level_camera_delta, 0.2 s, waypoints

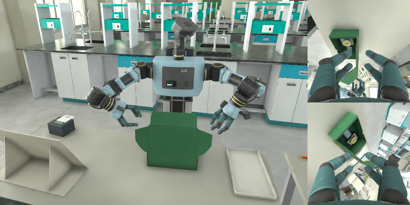R -91 509 967, 75 63 20, 40 -68 62, 30, tips 18 -23 131, 19 23 131, -19 23 131, -19 -23 131. L 278 514 902, -49 87 7, -15 0 -99, 30, tips 18 23 131, 19 -23 131, -19 -23 131, -19 23 131. Base. Camera 771, 0 40 92, 100 1 0

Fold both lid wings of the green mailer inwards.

R496502498480489508501i500501499m500500500r500500500 L500500500500500500499t500500500i500500500m500499500r500501500 B500500500
